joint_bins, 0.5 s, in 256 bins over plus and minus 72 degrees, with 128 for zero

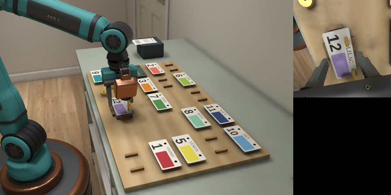R joints 6 -16 123 0 72 61, 479 -43 57, 0 0 -100, 92 40 0, 62. Camera 665 -916 565, -9 87 -49, 99 11 0

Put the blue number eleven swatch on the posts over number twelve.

127 141 110 128 132 129 144
